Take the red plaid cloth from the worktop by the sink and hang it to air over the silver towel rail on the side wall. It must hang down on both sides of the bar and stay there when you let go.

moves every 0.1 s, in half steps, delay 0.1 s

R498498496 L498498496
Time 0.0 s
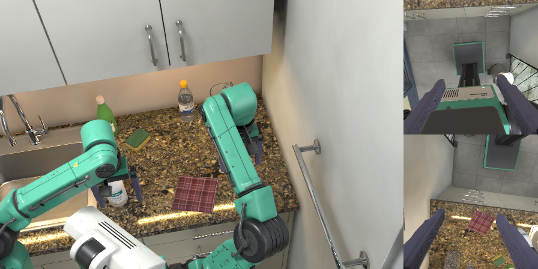C549 R510744429500600500402500480080e517719364 L435744405500600500598500520080e378713368

R496506502502492497500
R493518514504480493500e521514512
R488532528507468490500e536528522
R484544542512454486500
R481554553515444481500
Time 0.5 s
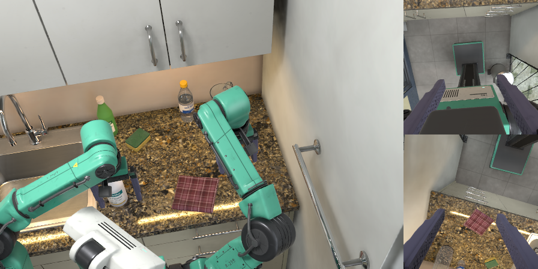C549 R508750434505600504408507462080e522722367 L435744405500600500598500520080e378713368

R477562559516436480500
R473564561516432480500
R475564562519432479500
R475564562519430479500
R475564562517430478500e529542529
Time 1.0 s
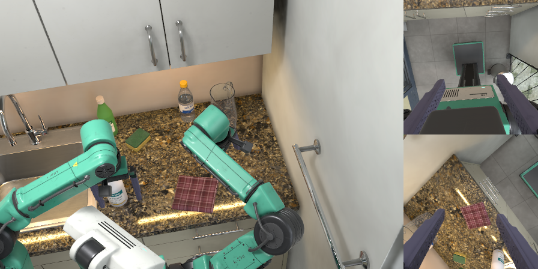C549 R502767452515595526450531419080e528729373 L435744405500600500598500520080e378713368

R473566564517432478500e526544530
R472566566518430481500e522542525
R473566564515432474500e511528527
R475566562515438464500
R475564562514442459500
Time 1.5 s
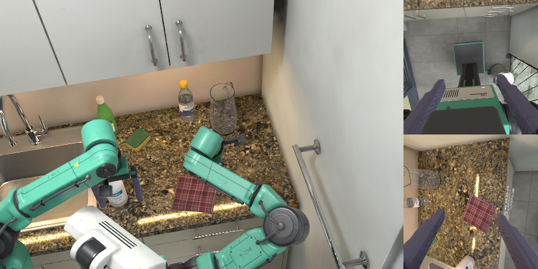C549 R496786470512587549517546413080e533739381 L435744405500600500598500520080e378713368

R475564562513442456500
R475566562514442454500
R476566564513442456500
R476566564513442456500
R476564564513442456500
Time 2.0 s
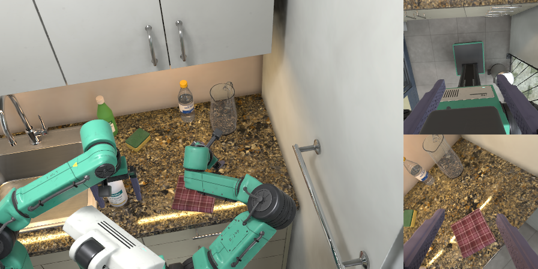C549 R489804488515574565576534444080e527738393 L435744405500600500598500520080e378713368

R477562559512444457500
R478556553511448462500
R481544543510458468500
R484532530509468477500
R490518518506480487500
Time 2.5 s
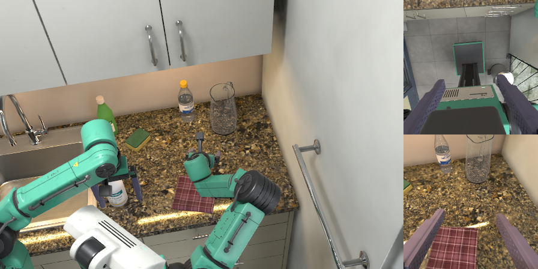C549 R483820503506564577599504488080e519743407 L435744405500600500598500520080e378713368

hold
R501498498501500498500
hold
hold
R498500499 L497504498
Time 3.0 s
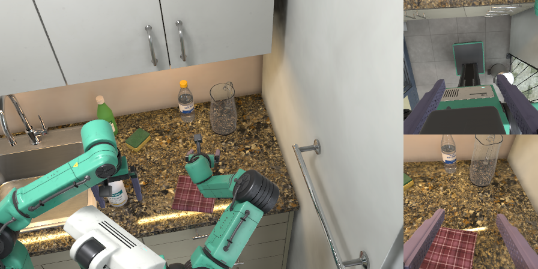C549 R482822505505562578600500494080e518745409 L435744405500600500598500520080e378713368

R498510499e502516501 L497512498e502514501
R498522499e502530501 L498522496e502528501
R499534497e500538500 L499534497e502538501
R499542497e499542502 L499544497e499542502
R499548497e499546504 L498550496e496544502
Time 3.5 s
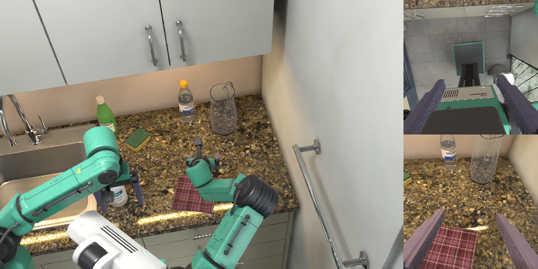C549 R482829505505562578600500494080e518751409 L435750405500600500598500520080e378718368

R498546496e499546504 L498546496e496542502
R498540496e499542502 L497540498e499540502
R498534496e500538500 L498536496e502540501
R499534497e497538501 L498536496e502540501
R499536497e499540502 L498538496e501540503
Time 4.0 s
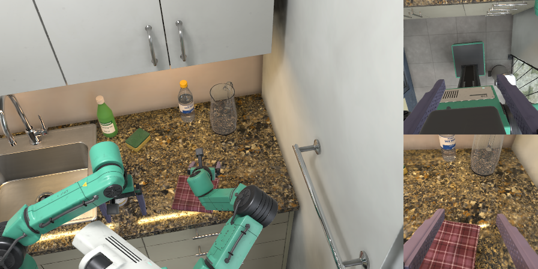C549 R482841505505562578600500494080e519763409 L435763405500600500598500520080e377730368

R498538499e499540502 L498540496e499540502
R498536499e497538501 L498536496e502540501
R498536496e499540502 L498538496e502542501
R498540496e499542502 L498542496e499542502
R499536497e499540502 L498538496e501540503
